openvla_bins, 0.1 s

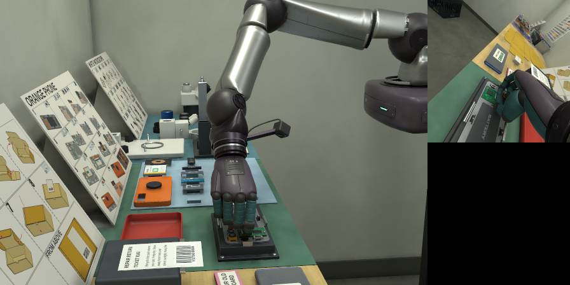R 53 161 873, 3 98 20, 8 19 -98, 0, tips 17 40 105, 20 50 107, 7 45 63, -10 43 56, -22 42 51. Base. Camera 406, -2 -97 -25

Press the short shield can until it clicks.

128 124 132 128 136 130 16 128 124 129 127 132 128 128 128 130 128 128 129 128 127 129 128 128 128
